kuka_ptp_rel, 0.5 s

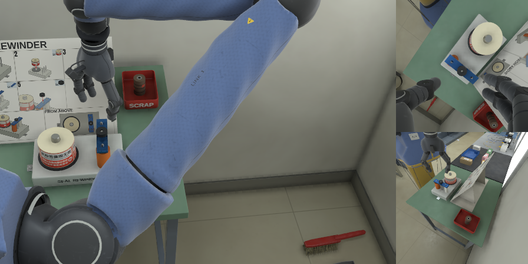R joints 134 35 -113 130 -70 29 131, 558 -128 237, 0 0 -100, 63 78 0, 80, tips 0 -52 176, 15 51 178, -15 51 178. Torso joints 566. Camera -440 -446 1203, 70 4 -71, 12 -99 7

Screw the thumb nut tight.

PTP_REL {A1 0.56, A2 -0.01, A3 0.46, A4 -0.39, A5 -0.47, A6 0.97, A7 -0.28}
GRIP(80.2)
